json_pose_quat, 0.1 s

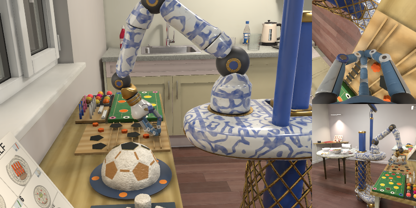R 324 -110 43, -52 0 -86, 86 1 -52, 1, tips 0 -8 146, 9 4 147, -7 4 147. Base. Camera 352 1041 536, -2 -95 -31, -100 3 -2
{"arm": {"position": [0.324, -0.110, 0.043], "rotation": [0.189, -0.677, -0.685, 0.190], "gripper": 0.001, "thumb": [0.000, -0.008, 0.146], "index": [0.009, 0.004, 0.147], "middle": [-0.007, 0.004, 0.147]}, "base": [0.000, 0.000, 0.000]}

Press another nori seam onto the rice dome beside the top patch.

{"arm": {"position": [0.326, -0.096, 0.064], "rotation": [0.179, -0.689, -0.676, 0.188], "gripper": 0.000, "thumb": [0.000, -0.006, 0.145], "index": [0.005, 0.003, 0.145], "middle": [-0.003, 0.002, 0.145]}}
